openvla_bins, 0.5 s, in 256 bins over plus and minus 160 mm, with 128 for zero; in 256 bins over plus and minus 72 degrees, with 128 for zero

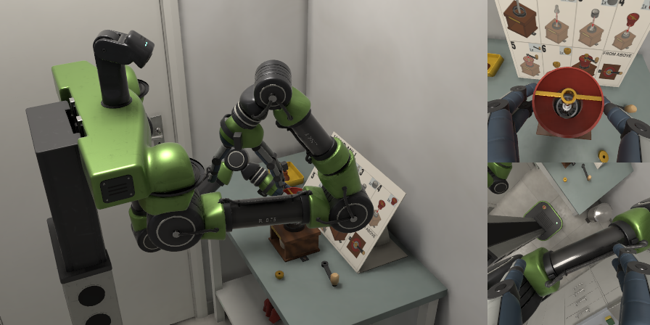R 5 33 1285, 8 82 56, 98 3 -19, 126, tips 0 -75 146, 12 74 147, -12 74 147. L 157 116 1907, 66 41 62, 41 49 -77, 82, tips 0 50 146, 12 -53 147, -12 -45 147. Base. Camera 2103, -4 -84 -54

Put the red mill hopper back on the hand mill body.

128 128 128 128 128 128 255 128 128 128 128 128 128 128 128 128 128 131 129 128 128 128 136 128 128 128 128 128 128 128 128 128 128 128 128
